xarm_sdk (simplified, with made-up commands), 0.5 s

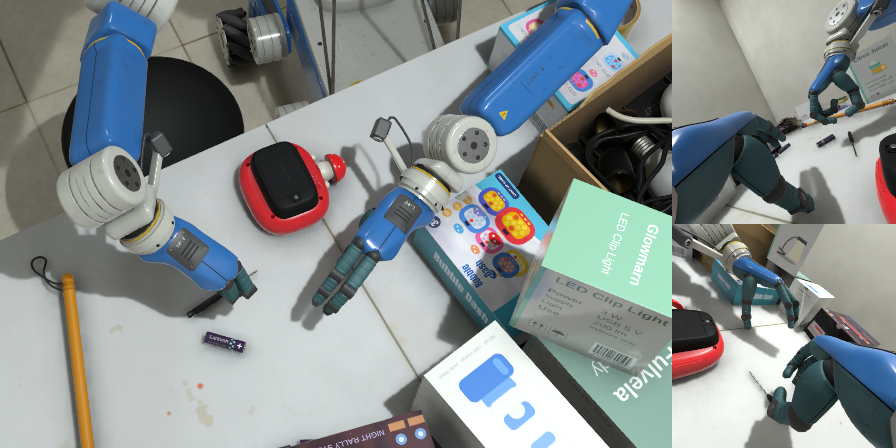R 596 -423 47, -9 15 -98, 78 63 3, 8, tips 17 30 106, 18 63 108, 6 44 74. L 635 -290 50, 21 -62 -76, -65 49 -58, 85, tips 15 3 124, 21 -97 125, 4 -97 125. Base. Camera 1125 -509 1289, -41 17 -90, 29 96 6
right.set_servo_cartesian([596.4, -422.9, 47.3, 178.4, -10.1, 129.1])
right.set_gripper_position(73)
right.move_thumb(17.3, 30.5, 106.2)
right.move_index(17.8, 63.5, 107.9)
right.move_middle(6.5, 43.9, 74.5)
left.set_servo_cartesian([634.7, -289.5, 49.6, -142.6, -17.7, -139.7])
left.set_gripper_position(750)
left.move_thumb(15.2, 3.1, 124.3)
left.move_index(21.1, -96.5, 125.4)
left.move_middle(4.2, -96.8, 125.2)
base.move(0.0, 0.0, 0.0)

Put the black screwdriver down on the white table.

right.set_servo_cartesian([574.4, -390.6, 75.3, 177.6, -6.8, 145.6])
right.set_gripper_position(50)
right.move_thumb(17.4, 31.2, 105.8)
right.move_index(18.0, 62.4, 107.2)
right.move_middle(6.5, 43.6, 74.7)
left.set_servo_cartesian([634.5, -289.3, 49.8, -142.6, -17.6, -139.7])
